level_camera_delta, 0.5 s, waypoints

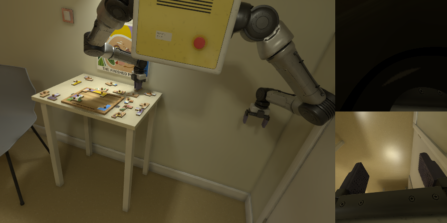R 566 533 947, 0 100 0, 98 0 -21, 94. L -126 550 1268, 0 100 0, 69 0 -72, 10. Base. Camera 1340, 7 49 87, 99 -14 0

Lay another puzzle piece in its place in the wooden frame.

R500500500 L466466462500452500490 B500500500
